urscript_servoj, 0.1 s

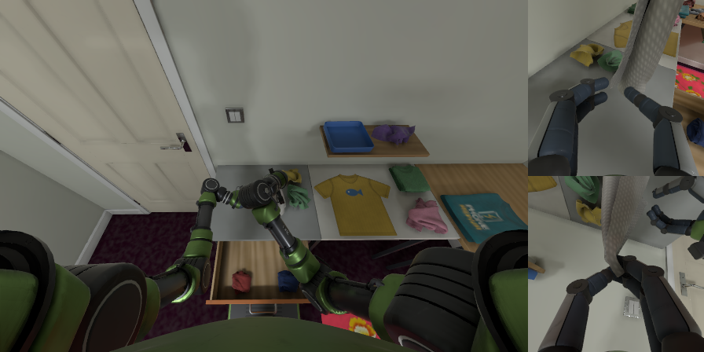R joints -43 5 124 -66 -101 -86, 514 -37 1144, 65 1 -76, -30 92 -24, 0, tips 0 2 142, 12 0 146, -12 -3 144. L joints 2 7 81 67 -110 8, 519 29 963, 35 -81 -47, -92 -40 0, 22, tips 0 20 146, 12 -18 146, -12 -19 146. Torso joints 743. Base. Head 0 55. Camera 105 1 1738, 57 0 -82, 0 -100 0
servoj([-0.7455, 0.0876, 2.1560, -1.1465, -1.7547, -1.5023]) # right
rq_move(255) # right
set_thumb([0.000, 0.002, 0.142]) # right
set_index([0.012, 0.000, 0.146]) # right
set_middle([-0.012, -0.003, 0.144]) # right
servoj([0.0398, 0.1189, 1.4216, 1.1620, -1.9195, 0.1480]) # left
rq_move(211) # left
set_thumb([0.000, 0.020, 0.146]) # left
set_index([0.012, -0.018, 0.146]) # left
set_middle([-0.012, -0.019, 0.146]) # left
set_torso([0.743])
set_base([0.000, 0.000, 0.0000])
set_head([-0.0015, 0.9593])

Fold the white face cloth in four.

servoj([-0.7454, 0.0877, 2.1559, -1.1466, -1.7542, -1.5035]) # right
set_thumb([0.000, 0.025, 0.126]) # right
set_index([0.012, -0.022, 0.132]) # right
set_middle([-0.012, -0.021, 0.132]) # right
servoj([0.0193, 0.1281, 1.3992, 1.1612, -1.8956, 0.1437]) # left
rq_move(210) # left
set_index([0.012, -0.019, 0.147]) # left
set_base([0.000, 0.000, 0.0001])
